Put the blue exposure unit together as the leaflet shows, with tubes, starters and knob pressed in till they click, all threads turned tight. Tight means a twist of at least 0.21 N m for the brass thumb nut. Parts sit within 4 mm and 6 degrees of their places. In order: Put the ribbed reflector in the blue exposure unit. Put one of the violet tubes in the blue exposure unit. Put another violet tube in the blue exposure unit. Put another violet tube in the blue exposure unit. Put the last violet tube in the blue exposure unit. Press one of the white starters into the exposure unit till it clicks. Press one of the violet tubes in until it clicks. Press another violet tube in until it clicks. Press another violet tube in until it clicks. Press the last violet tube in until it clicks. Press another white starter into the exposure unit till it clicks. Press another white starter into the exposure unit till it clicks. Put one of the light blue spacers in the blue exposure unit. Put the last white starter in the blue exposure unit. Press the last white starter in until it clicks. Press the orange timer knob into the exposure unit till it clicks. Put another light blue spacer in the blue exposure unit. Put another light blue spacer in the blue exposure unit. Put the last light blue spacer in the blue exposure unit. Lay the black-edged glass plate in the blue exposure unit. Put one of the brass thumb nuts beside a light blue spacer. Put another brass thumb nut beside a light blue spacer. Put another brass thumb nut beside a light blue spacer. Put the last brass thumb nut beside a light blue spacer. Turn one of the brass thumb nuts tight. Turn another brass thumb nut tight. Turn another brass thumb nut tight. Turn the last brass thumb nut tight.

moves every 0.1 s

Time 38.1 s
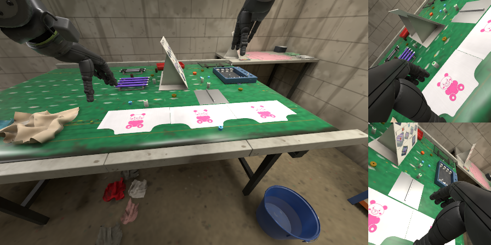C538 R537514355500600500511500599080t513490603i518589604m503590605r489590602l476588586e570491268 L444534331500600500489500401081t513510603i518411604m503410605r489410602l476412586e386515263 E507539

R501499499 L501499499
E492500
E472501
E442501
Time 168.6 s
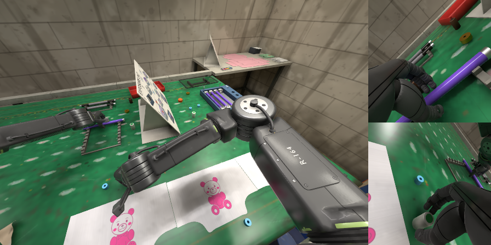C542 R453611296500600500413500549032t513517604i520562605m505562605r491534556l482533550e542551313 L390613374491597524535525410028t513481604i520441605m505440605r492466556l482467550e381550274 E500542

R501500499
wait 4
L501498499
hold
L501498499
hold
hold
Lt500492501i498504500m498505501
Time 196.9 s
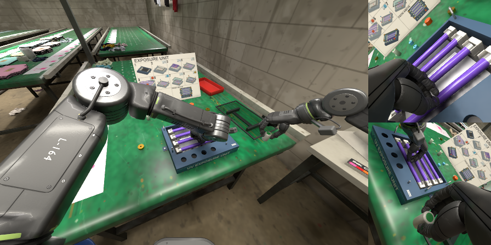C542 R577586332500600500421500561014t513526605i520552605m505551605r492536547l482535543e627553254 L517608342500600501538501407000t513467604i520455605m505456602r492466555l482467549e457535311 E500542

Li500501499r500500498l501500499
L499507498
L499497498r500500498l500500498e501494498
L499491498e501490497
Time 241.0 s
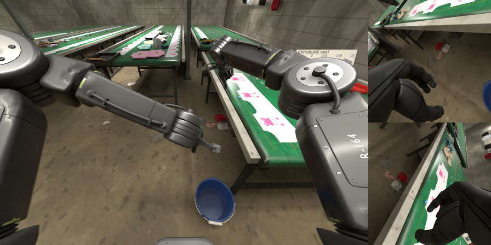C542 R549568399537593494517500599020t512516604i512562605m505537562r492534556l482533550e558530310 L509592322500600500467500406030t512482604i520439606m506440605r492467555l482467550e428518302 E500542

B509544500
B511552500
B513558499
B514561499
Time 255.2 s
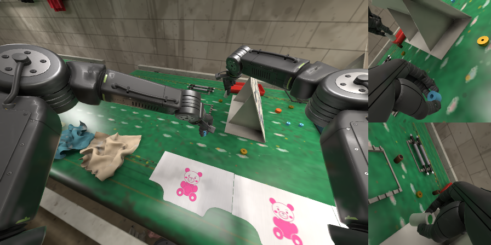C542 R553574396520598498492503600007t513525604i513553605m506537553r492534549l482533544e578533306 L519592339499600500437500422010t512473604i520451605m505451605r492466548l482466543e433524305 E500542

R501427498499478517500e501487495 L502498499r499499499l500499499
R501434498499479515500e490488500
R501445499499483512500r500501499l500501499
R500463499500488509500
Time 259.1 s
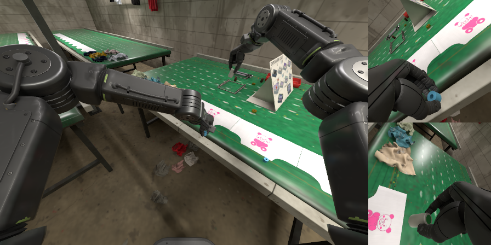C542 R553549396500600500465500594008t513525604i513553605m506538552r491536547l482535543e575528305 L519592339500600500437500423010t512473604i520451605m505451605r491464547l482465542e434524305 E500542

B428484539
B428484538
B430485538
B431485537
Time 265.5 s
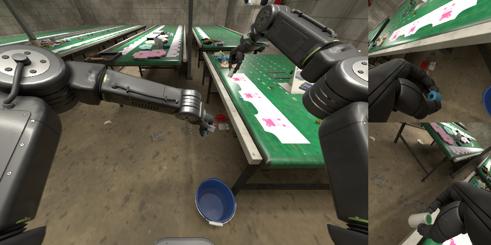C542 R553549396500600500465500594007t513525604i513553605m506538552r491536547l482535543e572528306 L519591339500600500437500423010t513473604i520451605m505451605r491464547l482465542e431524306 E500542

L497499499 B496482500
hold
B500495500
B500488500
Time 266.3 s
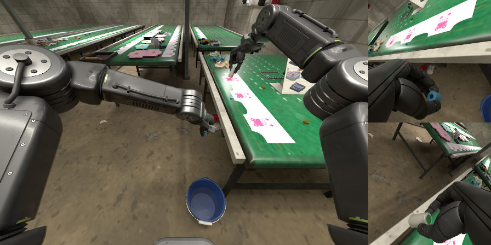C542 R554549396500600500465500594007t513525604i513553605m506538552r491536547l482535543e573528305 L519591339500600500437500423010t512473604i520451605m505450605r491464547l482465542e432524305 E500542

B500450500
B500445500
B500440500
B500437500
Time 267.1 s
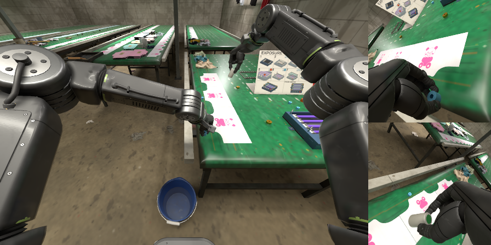C542 R553549396500600500465500594007t513525604i513553605m506538552r491536547l482535543e571528305 L519591339500600500437500423010t512473604i520451605m505450605r491464547l482465542e430524305 E500542

B500438501
Lt503486495m500507497 B500442500
B500446499
B500451500
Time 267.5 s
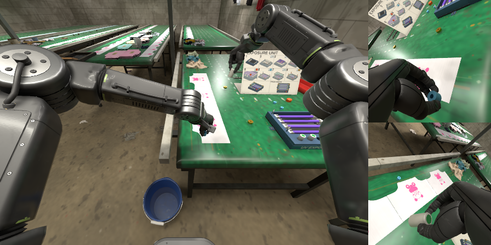C542 R553549396500600500465500594007t513525604i513553605m506538552r491536547l482535543e572528305 L519591339500600500437500423010t512473604i520451605m506450605r491464547l482465542e431524305 E500542

B500457500
B500465500
B500473500
B500481500
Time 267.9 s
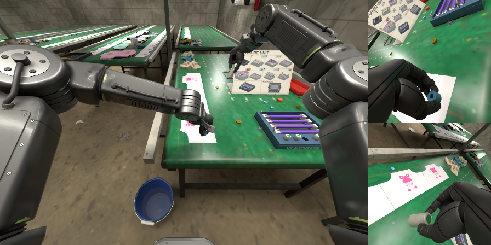C542 R553549396500600500465500594007t513525604i513553605m506538552r491536547l482535543e573528305 L519591339500600500437500423010t512473604i520451605m506450605r491464547l482465542e432524305 E500542

B500489500
B501495500
B506492500
B513484500
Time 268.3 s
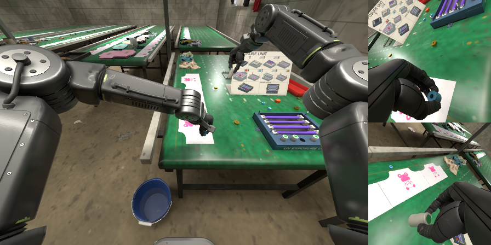C542 R554548397500600500465500594007t513525604i513553605m506538552r491536547l482535543e575528306 L520591340500600501437501423010t512473604i520451605m506450605r491464547l482465542e434524306 E500542

B521474500
B528465500
B533458500
B536454500
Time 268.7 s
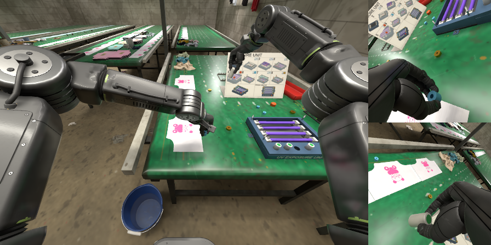C542 R553549397500600500465500594007t513525604i513553605m506538552r491536547l482535543e572528303 L519592339500600500437500423010t512473604i520451605m506450605r491464547l482465542e432524303 E500542

B539452500
B540451500
Lt504486495 B538451499
B535454499
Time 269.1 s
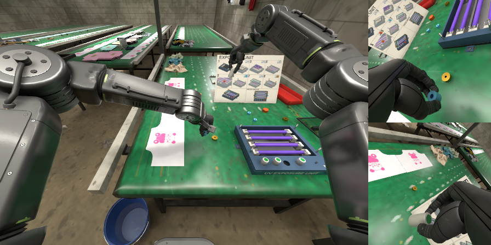C542 R553549396500600499465501594007t513525604i513553605m506538552r491536547l482535543e572528303 L519592339500600500437500423010t513473604i520451605m506450605r491464547l482465542e431524303 E500542

B532460500
B527467500
B520475500
B512484500
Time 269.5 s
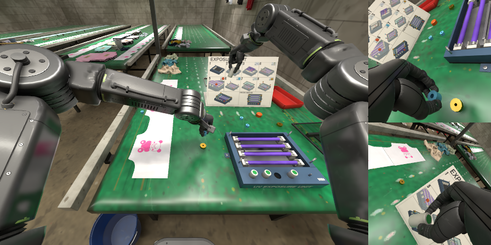C542 R553549396500600499465501594007t513525604i513553605m506538552r491536547l482535543e573528304 L519592339500600500437500423010t514473604i520451605m506451605r491464547l482465542e432524303 E500542

hold
Lt501486496i498509497
hold
hold
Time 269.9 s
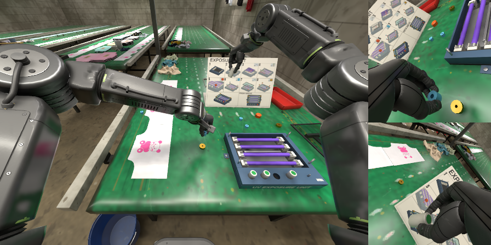C542 R553548396500600500465500594007t513525604i513553605m506538552r491536547l482535543e576528306 L519591339500600501437500423010t513473604i520451605m506451605r491464547l482465542e434524306 E500542

hold
hold
hold
hold
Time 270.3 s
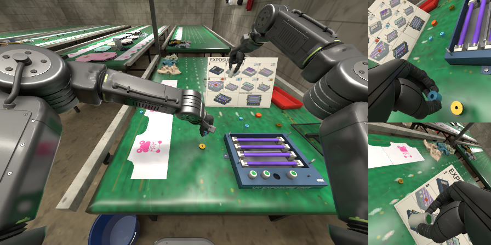C542 R553549396500600500465500594007t513525604i513553605m506538552r491536547l482535543e575528305 L519591339500600500437500423010t513473604i520451605m506451605r491464547l482465542e434524305 E500542

B501499500
B506492500
B514481499
B522470499
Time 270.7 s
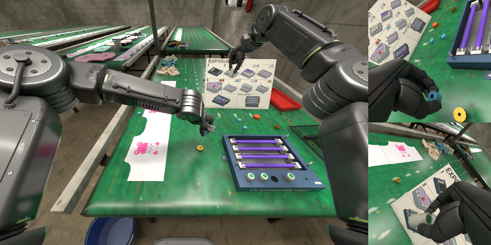C542 R554548397501600500465500594007t513525604i513553605m506538552r491536547l482535543e575528305 L520591340501600501437501423010t513473604i520451605m506451605r491464547l482465542e434524305 E500542

B524467498
B521472498
B512484499
hold
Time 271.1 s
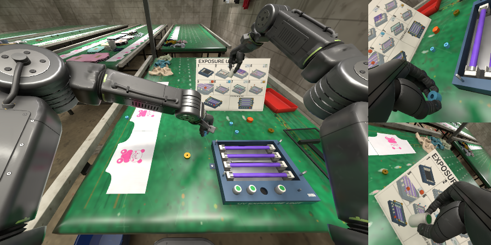C542 R553550396499600499465501594007t513525604i513553605m506538552r491536547l482535543e573528303 L518592338499600500437499423010t513473604i520451605m506451605r491464547l482465542e431524303 E500542

hold
hold
hold
hold
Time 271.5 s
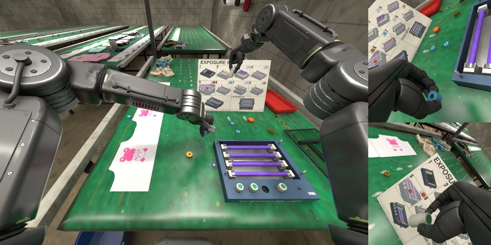C542 R554549396500600500465500594007t513525604i513553605m506538552r491536547l482535543e575528305 L519591339500600500437500423010t513473604i520451605m506451605r491464547l482465542e434524305 E500542

Lm500506498
hold
hold
hold
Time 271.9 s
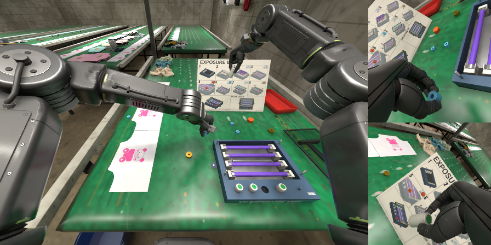C542 R553549396500600500465500594007t513525604i513553605m506538552r491536547l482535543e575528305 L519591339500600500437500423010t513473604i520451605m506450605r491464547l482465542e434524305 E500542

hold
R500500496500499500500 L502498499
R500503484501494499500 L512490497
R501506468502488498500 L525482496
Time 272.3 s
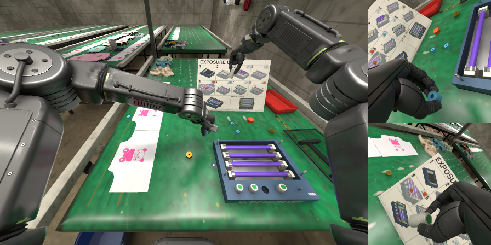C542 R554550394501600500462500592007t513525604i513553605m506538552r491536547l482535543e578528304 L522590339500600500437500422010t513473604i520451605m506450605r491464547l482465542e435524305 E500542

R503511448503481498500 L538481494
R504515433504475497500e568513462 L544486493
R503518425504471497500e564516457 L533493494
R502518422504469497500e556518455
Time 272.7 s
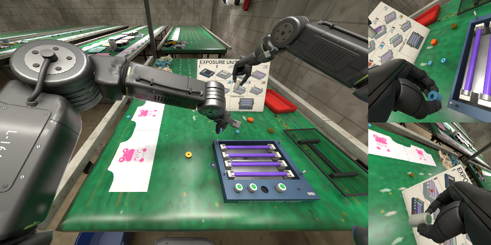C542 R555555373504600506437497578007t513525604i513553605m506538552r491536547l482535543e600532292 L534586338499600500437500423010t513473604i520451605m506450605r491464547l482465542e445523306 E500542

R501518422503469497500e548521455
R501518422503469496500e541522456 L498499500500500499500
R502519422503469496500e536522455
R503520422503469496500e531521455
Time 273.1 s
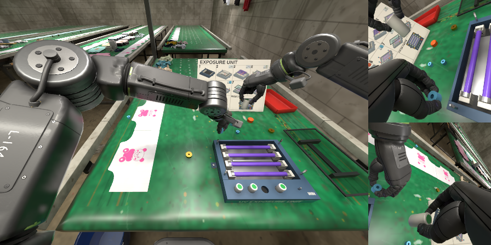C542 R556561347505599513414498551007t513525604i513553605m506538552r491536547l482535543e616538277 L534585338500600500437500423010t513473604i520451605m506450605r491464547l482465542e447523306 E500542

R504521422503469497500 L500499499
R505522424503469497500
R506523431504467498500
R507523440505464499500
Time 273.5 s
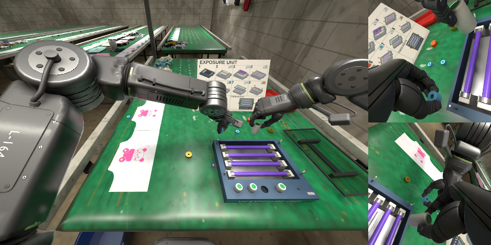C542 R558569323502598520401499516007t513525604i513553605m506538552r491536547l482535543e625546261 L535585338500600500437500423010t513473604i520451605m506450605r491464547l482465542e447523306 E500542

R507522449505462501500t500513496
R508521454505461502500
R509522457506460502500
R509522460506461502500
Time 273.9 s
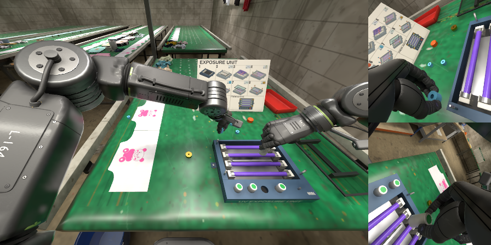C542 R561577308490596526404498471007t512525604i513553605m506538552r491536547l482535543e628552249 L534585338500600500437500423010t513473604i520451605m506450605r491464547l482465542e447523306 E500542

R507518469505469502500
R504512479503479502500
R502507487501487501500
R501505490501490500500
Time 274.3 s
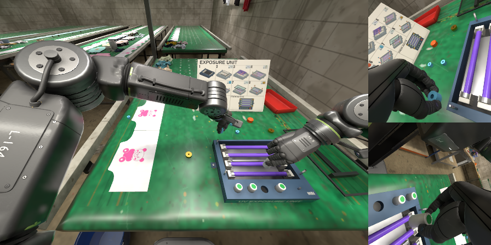C542 R563581301481595526414498448007t512525604i513553605m506538552r491536547l482535543e628553244 L534585338500600500437500423010t513473604i520451605m506450605r491464547l482465542e447523306 E500542

R502505491501491500500
R502506491501491500500
R502505490501492501500e500500496
R502505490502492501500e500500496
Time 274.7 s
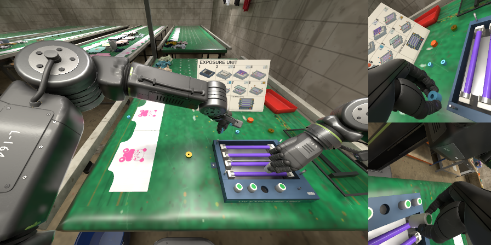C542 R563583298478594526420498440007t512525604i513553605m506538552r491536547l482535543e628554243 L534586338500600500437500423010t513473604i520451605m506450605r491464547l482465542e447523306 E500542

R501506490502491500500
R503516485503485500500e500486492 Le501501499
R505528480503480501500e500483490
R505539480503481501500
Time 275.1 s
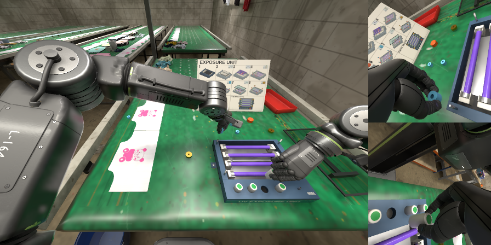C542 R565588295474593526428499430007t512525604i513553605m506538552r491536547l482535543e629553240 L534586338500600500437500423010t513473604i520451605m506450605r491464547l482465542e447523306 E500542

R503545482502484500500
R501535488
R500517495
hold
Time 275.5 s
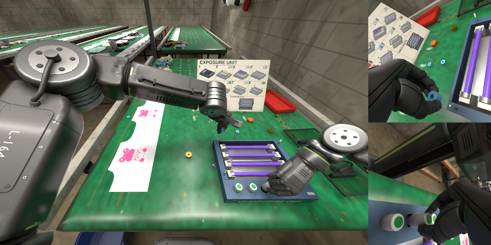C542 R565599291471593524437500423007t512525604i513553605m506538552r491536547l482535543e628550239 L534586338500600500437500423010t513473604i520451605m506450605r491464547l482465542e447523306 E500542

hold
hold
hold
R499501500497500499500t502513496
R499504500494500498500
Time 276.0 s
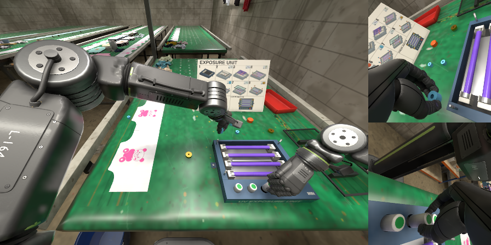C542 R565599291472593522437499423007t512525604i513553605m506538552r491536547l482535543e628550239 L534586338500600500437500423010t513473604i520451605m506450605r491464547l482465542e447523306 E500542

R499506501494500498500
R499506500496500498500
R499506499
R499506498
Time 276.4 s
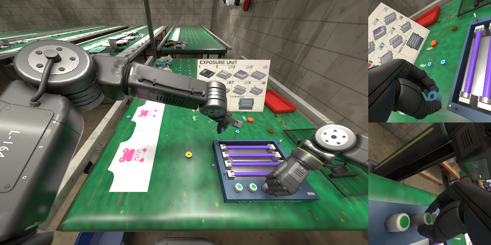C542 R565602291473595517437496423007t513525604i513553605m506538552r491536547l482535543e628553242 L534586338500600500437500423010t513473604i520451605m506450605r491464547l482465542e447523306 E500542

R499505499
hold
hold
hold
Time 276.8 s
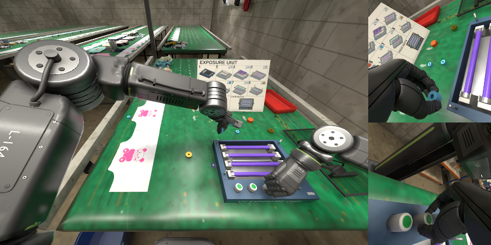C542 R565603291473595517437496423007t513525604i513553605m506538552r491536547l482535543e629553242 L535586338500600500437500423010t513473604i520451605m506450605r491464547l482465542e447523306 E500542

R499499499t501507498i501493498
Rt500501500i500499500
Rt500499500i500501500
Rt500498500i500501500
R499499499t500498500i500502500
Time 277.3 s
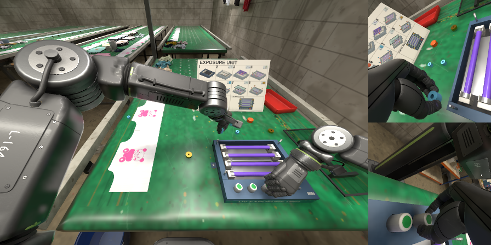C542 R565603291474595517437497423010t512523604i513555605m506538552r491536547l482535543e628553242 L535586338500600500437500423010t513473604i520451605m506450605r491464547l482465542e447523306 E500542

R499497499t500498500i500502500
R500490499t500492500i500508500m500499503r500499502l500499502
R500482499t500489500i500511500m500499506r500499503l500499503e500492499 Le501501500
R499476499m500498506l501498503e499484498
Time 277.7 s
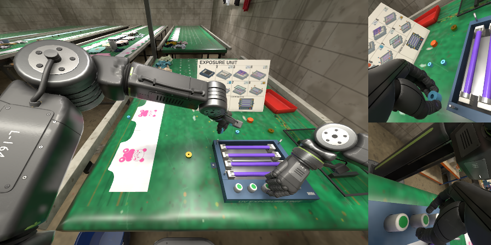C542 R565600292474595518436497423019t512517604i513562605m506537555r491535549l481534544e628552242 L534586338500600500437500423010t513473604i520451605m506450605r491464547l482465542e447523306 E500542

R498469499499503499500m500499506r500499505l501499504e498476499
R498463499497506498500t500497500m500500504e497469497
R497469500494514496500m500501503r500499504l500500503e496470496
R496481500490522493500e495472497
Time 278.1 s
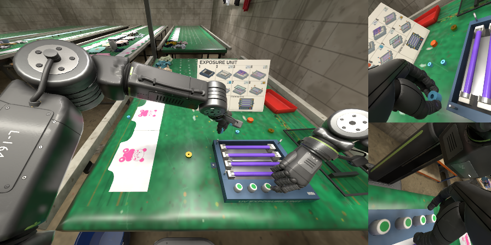C542 R565589291477596516431496428028t512511604i513567605m506536561r491534554l482533548e628542241 L534585338500600500437500423010t513473604i520451605m506450605r491464547l482465542e447523306 E500542

R496492501488529490500r500500502
R496497501486532489500m500500501l501500501
R497501501487532490500
R497505501488529491500e493477500 Lt503485495i498507498m499507497
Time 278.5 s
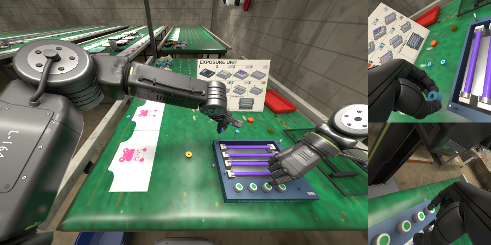C542 R565588292494600507410497457028t512511604i513567605m505536562r491534555l482533550e626534240 L534585338500600500437500423010t513473604i520451605m506450605r491464547l482465542e447523306 E500542

R497514500492520494500
R498524499
R499522499 Lt502486495i498509497
R499513499
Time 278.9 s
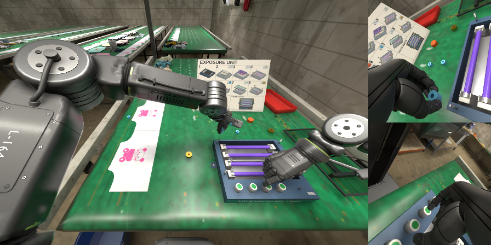C542 R565593292499600500404499473028t512511604i513567605m505536562r491534556l482533550e625531241 L535585338500600500437500423010t514473604i520450606m505451605r491464547l482465542e447523306 E500542

hold
hold
hold
hold
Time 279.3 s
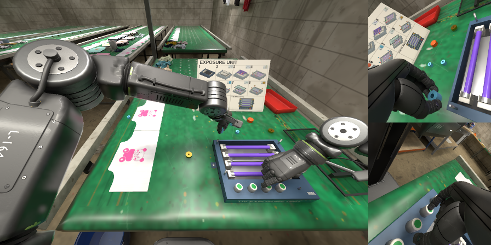C542 R564595292499600500404500473028t512511604i513567605m505536562r491534556l482533550e625532241 L534585338500600500437500423010t514473604i519450606m505451605r491464547l482465542e447523306 E500542

R500502499500500499500t500505500i500496500
R500505500i500495500 Lt500487495
Rt500505500i500495500
Rt500504500i500495500
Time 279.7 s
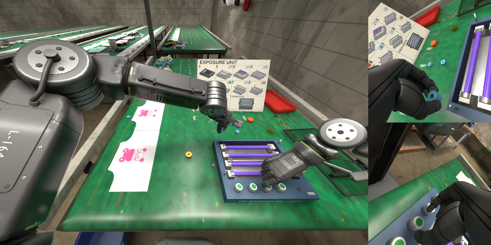C542 R565597292500600500404500473021t512516604i513562605m506536562r491534556l482533550e625533242 L534585338500600500437500423010t513473604i519451606m505451605r491464547l482465542e447523306 E500542

Rt500504500i500495500
Ri500495500
Rt500504500i500495500
Rt500504500i500495500
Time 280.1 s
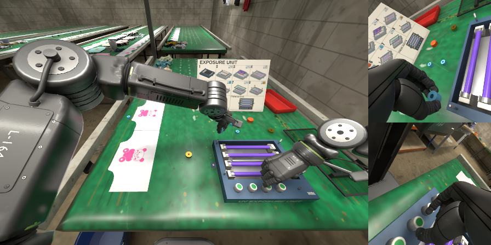C542 R565597292500600500404500473014t513520604i513557605m506536562r491534556l482533550e625533242 L534585338500600500437500423010t512473604i519451606m505451605r491464547l482465542e447523306 E500542

Rt500504500i500495500
Rt500504500i500495500
Rt500504500i500495500
Rt500504500i501495500
